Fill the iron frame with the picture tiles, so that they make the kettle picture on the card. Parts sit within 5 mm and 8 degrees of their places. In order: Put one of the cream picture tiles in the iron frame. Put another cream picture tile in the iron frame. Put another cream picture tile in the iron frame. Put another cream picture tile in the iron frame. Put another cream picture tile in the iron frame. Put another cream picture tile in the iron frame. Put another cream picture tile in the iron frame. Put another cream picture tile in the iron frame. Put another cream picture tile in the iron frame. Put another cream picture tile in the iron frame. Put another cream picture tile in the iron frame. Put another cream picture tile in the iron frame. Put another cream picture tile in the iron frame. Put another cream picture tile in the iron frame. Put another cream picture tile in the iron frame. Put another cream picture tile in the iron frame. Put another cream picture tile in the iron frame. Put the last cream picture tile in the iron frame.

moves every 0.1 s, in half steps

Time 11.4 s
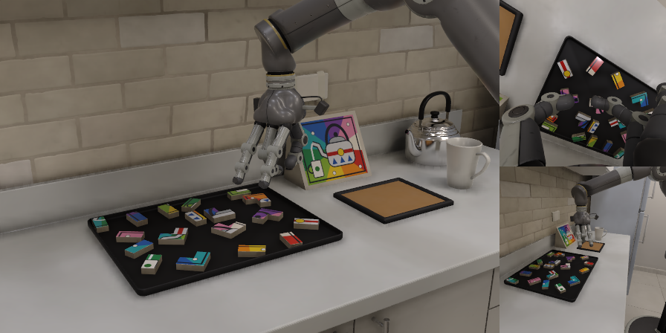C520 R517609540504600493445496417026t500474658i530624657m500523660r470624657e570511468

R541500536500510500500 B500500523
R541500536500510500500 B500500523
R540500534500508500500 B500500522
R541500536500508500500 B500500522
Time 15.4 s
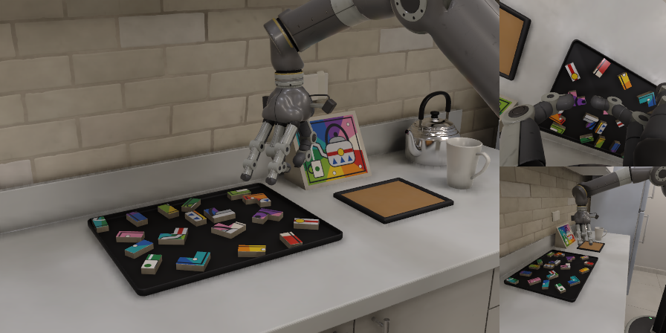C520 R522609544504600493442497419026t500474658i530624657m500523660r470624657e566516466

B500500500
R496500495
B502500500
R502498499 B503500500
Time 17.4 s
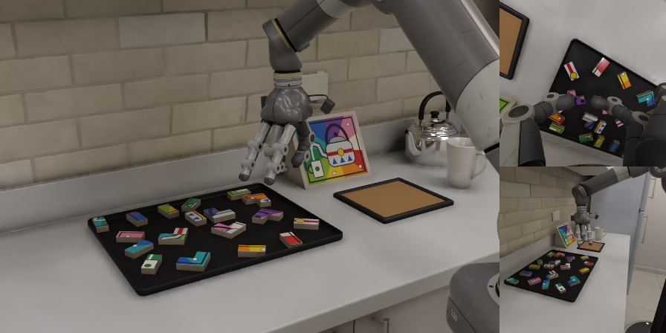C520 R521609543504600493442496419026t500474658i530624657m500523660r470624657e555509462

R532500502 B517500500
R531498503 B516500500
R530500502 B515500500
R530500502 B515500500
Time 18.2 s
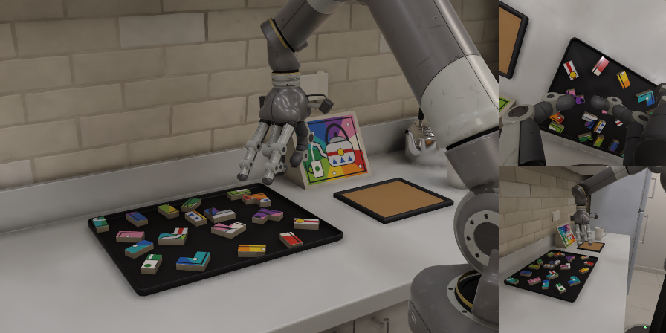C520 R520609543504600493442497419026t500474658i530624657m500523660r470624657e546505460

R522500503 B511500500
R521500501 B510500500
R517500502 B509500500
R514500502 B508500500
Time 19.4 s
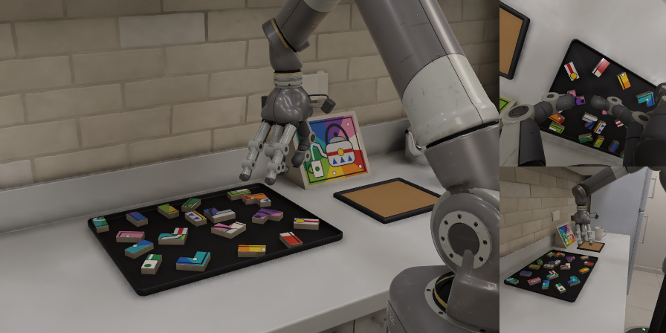C520 R521609543504600493442497419026t500474658i530624657m500523660r470624657e542504459

R496500498 B500500495
R493500498 B500500494
R495500497500498500500 B500500493
R491500495 B500500492
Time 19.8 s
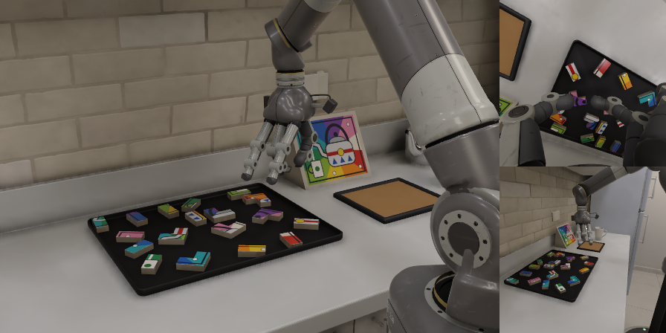C520 R522609544504600493441496419026t500474658i530624657m500523660r470624657e542504460

R487500493500498500500 B500500491
R485500491500496500500 B500500490
R484500492 B500500489
R483498491500496500500 B500500487
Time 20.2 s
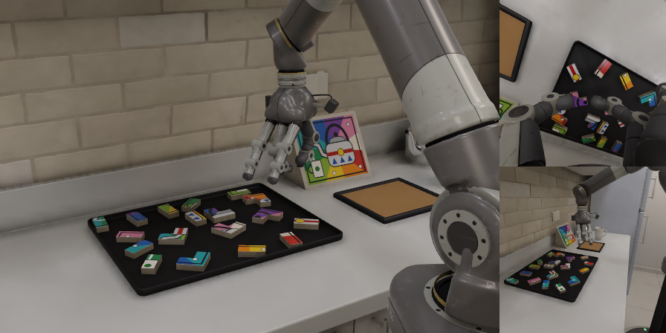C520 R523609545504600493441496420026t500474658i530624657m500523660r470624657e543504460

R480500491500496500500 B500500486
R478500489500496500500 B500500485
R474500487500494500500 B500500484
R473500486500494500500 B500500483
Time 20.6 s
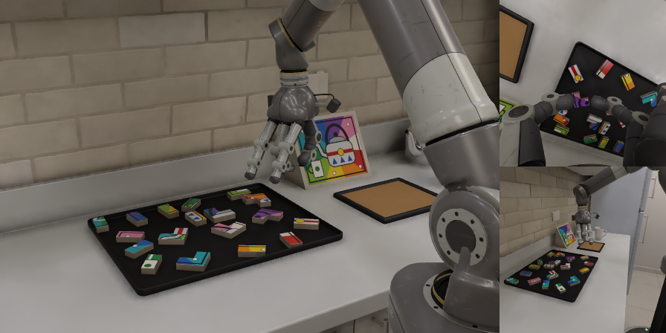C520 R524609545504600493440497420026t500474658i530624657m500523660r470624657e544503461

R472500484500494500500 B500500482
R469500484500494500500 B500500482
R466500483500492500500 B500500481
R466498483500492500500 B500500480
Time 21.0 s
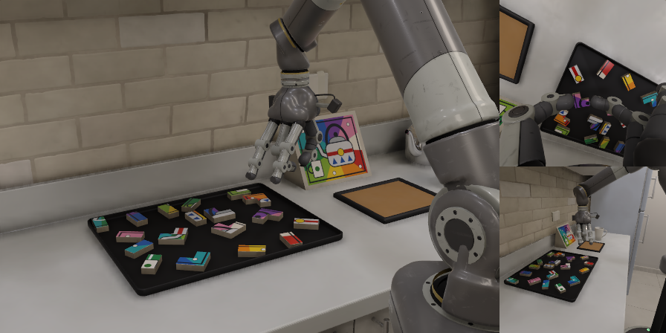C520 R525609545504600493440497420026t500474658i530624657m500523660r470624657e545503462

R466498483500492500500 B500500479
R465500482500492500500 B500500478
R461500480500492500500 B500500478
R461500480500492500500 B500500477
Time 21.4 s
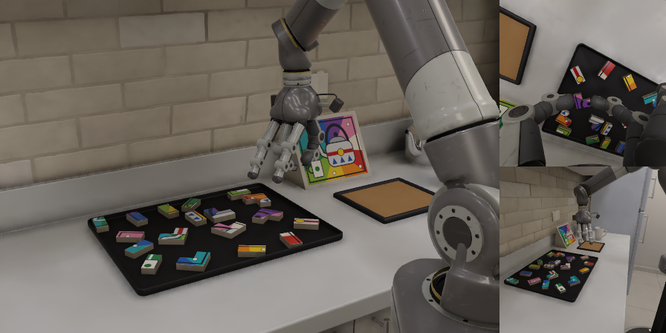C520 R526609546504600493439497421026t500474658i530624657m500523660r470624657e546502462

R458500480498492501500 B500500477
R459500481498492501500 B500500476
R458500480500490500500 B500500476
R457500478500490500500 B500500476
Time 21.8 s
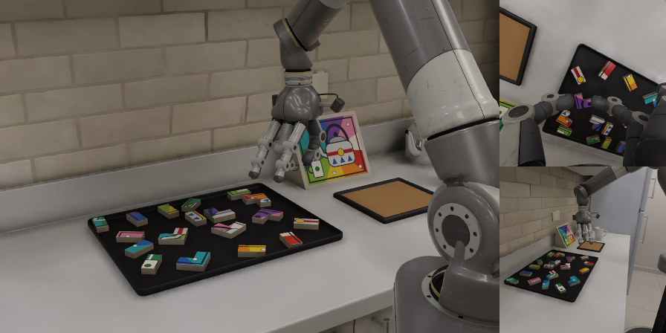C520 R526609546504600493439497421026t500474658i530624657m500523660r470624657e547502463

R456500477500492500500 B500500476
R457500478500492500500 B500500476
R457500478501490502500 B500500476
R454498478501490502500 B500500475
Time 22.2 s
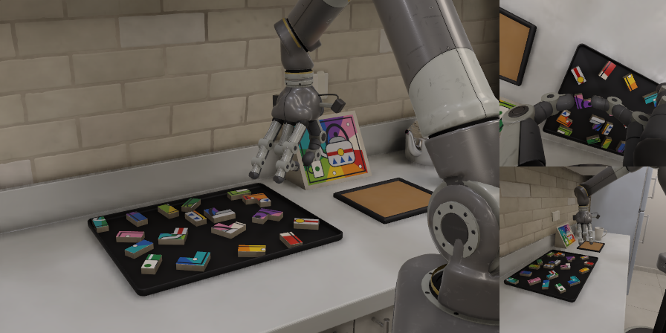C520 R527609546503600493439497421026t500474658i530624657m500523660r470624657e549501464

R455498479500490500500 B500500475
R455500479500490500500 B500500476
R454500478500490500500 B500500476
R456500477498490501500 B500500476
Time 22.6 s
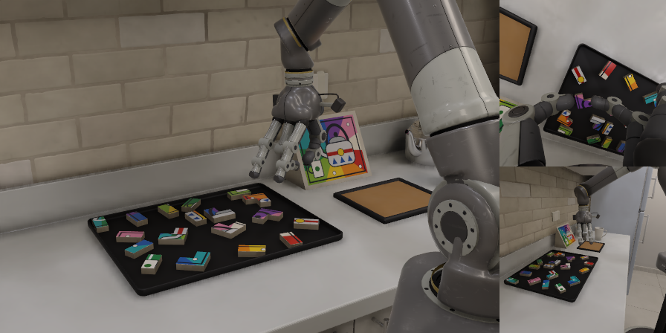C520 R527609546504600493439497421026t500474658i530624657m500523660r470624657e550500464

R457500478498492501500 B500500477
R457500478500492500500 B500500477
R457500478500490500500 B500500478
R458500480500490500500 B500500478
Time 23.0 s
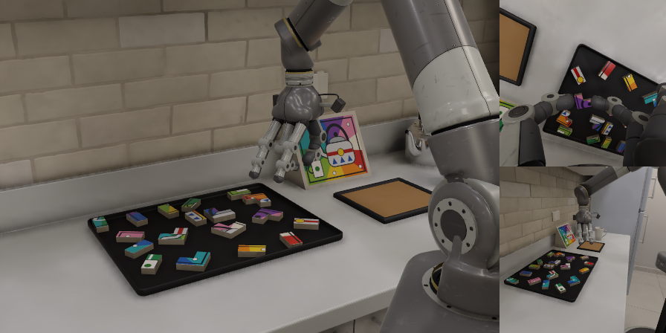C520 R526609546503600493439496421026t500474658i530624657m500523660r470624657e552500465

R459500481500492500500 B500500479
R459500481500492500500 B500500479
R459498481500490500500 B500500480
R462498482500492500500 B500500481
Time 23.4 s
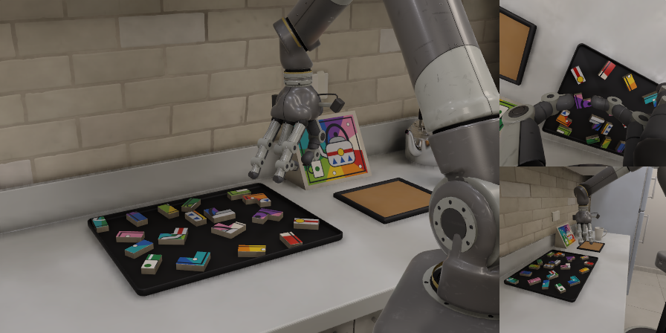C520 R526609546504600493439497421026t500474658i530624657m500523660r470624657e553499465

R465500482500492500500 B500500482
R465500482500492500500 B500500483
R466500483500494500500 B500500484
R468500485500494500500 B500500485
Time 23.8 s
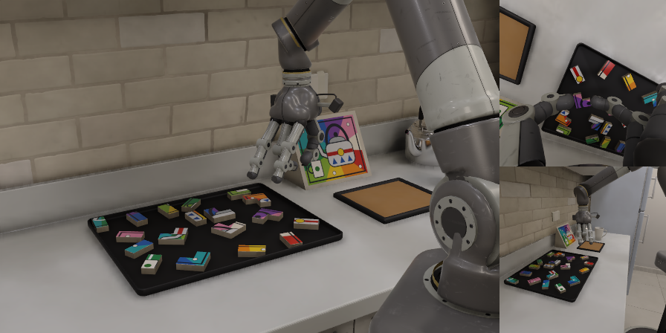C520 R525609546504600493439497421026t500474658i530624657m500523660r470624657e553499466

R470500485498494501500 B500500485
R473500486498494501500 B500500486
R474500487500494500500 B500500488
R474500487500494500500 B500500490
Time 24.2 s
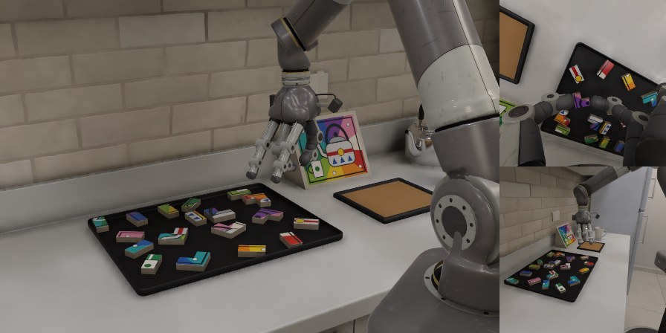C520 R525609545504600493440497420026t500474658i530624657m500523660r470624657e554499466

R476500489500494500500 B500500490
R480500491500496500500 B500500491
R483500491500496500500e489500493 B500500493
R484500490 B500500494
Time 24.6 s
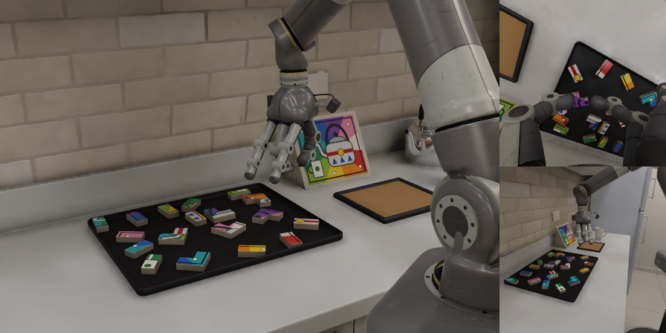C520 R523609545504600493441497420026t500474658i530624657m500523660r470624657e554499466

R485500491500498500500 B500500495
R491500495500498500500 B500500497
R492500496500498500500 B500500498
R492500496500498500500
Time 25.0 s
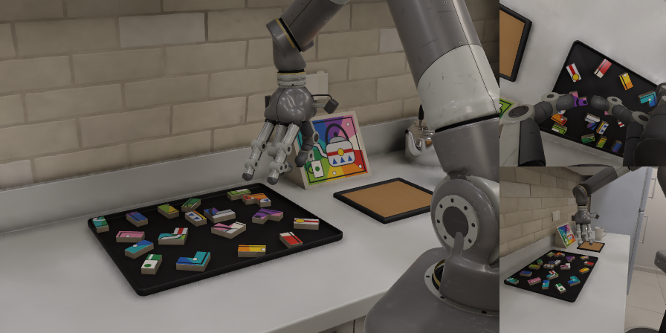C520 R522609544504600493441497419026t500474658i530624657m500523660r470624657e553499466

hold
R496500498
hold
hold
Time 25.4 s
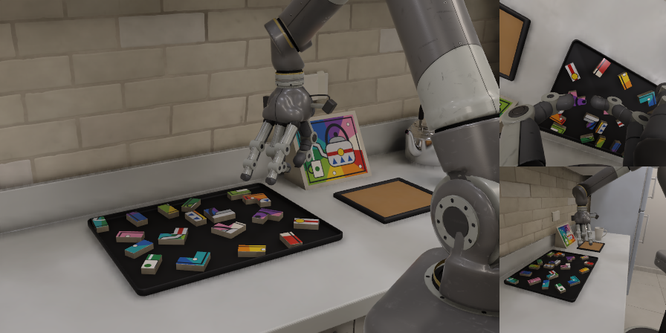C520 R522609544504600493441497419026t500474658i530624657m500523660r470624657e553499466

hold
hold
R488508497t500493500m500507500
R472520497t500487503m500513503
R449536494
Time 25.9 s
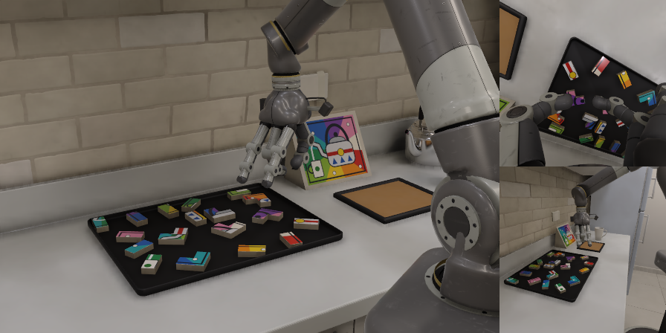C520 R519611543504600493441497419036t500469658i530624657m500529661r470624657e552500466

R428548491
R414558489500498500500
R409562488m500501500
R417562489
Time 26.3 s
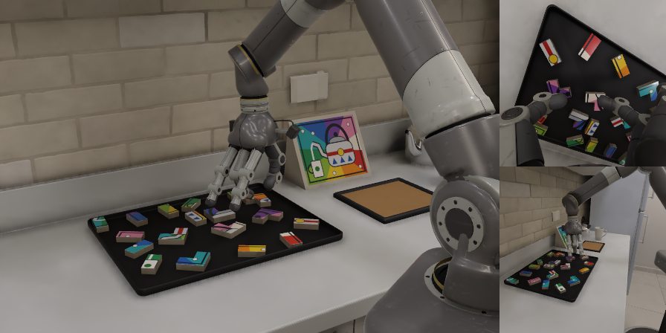C520 R501623541504600492442496419051t500461660i530624657m500536663r470624657e542507472

R430558489
R451550493
R472538497
R486522498
